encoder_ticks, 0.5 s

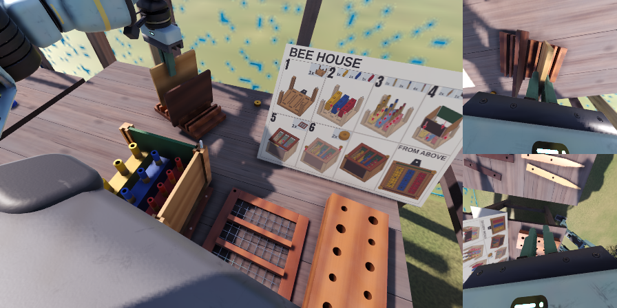R joints 161 64 -108 105 -67 105 101, 440 -365 302, 0 0 -100, -86 -51 0, 14. L joints 129 53 -97 66 95 -94 0, 597 463 165, 1 0 -100, 22 98 0, 7. Torso joints 383. Base. Head 29 52. Camera 189 36 479, 55 30 -78, 48 -88 0
3875,2779,821,3248,1283,3240,3197,14,3514,2649,949,2794,3126,984,2044,7,383,0,0,2048,2374,2634

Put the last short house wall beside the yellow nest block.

3875,2779,821,3248,1283,3240,3197,14,3621,2652,971,2866,3163,864,2116,0,383,0,0,2048,2374,2634
